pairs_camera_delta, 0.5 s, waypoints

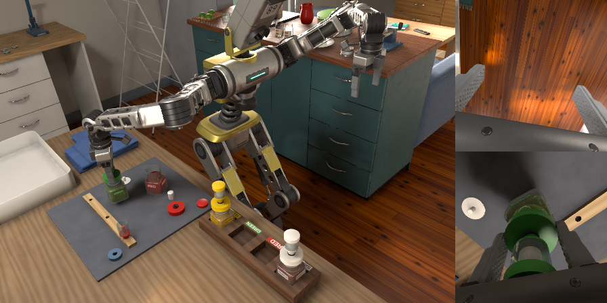R -398 78 1310, 8 83 56, 26 52 -81, 59. L 455 -212 1262, 8 83 56, 76 -41 51, 110. Base. Camera 894, -8 -83 -56

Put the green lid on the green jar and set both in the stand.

R: position x=+61 y=-12 z=-96 rotation rx=-3.0 ry=-30.6 rz=-20.3 grip=-10 | L: position x=+1 y=+0 z=+0 rotation rx=+0.0 ry=+0.0 rz=+0.1 | base forward=+0 left=+0 turn_left=+0.0
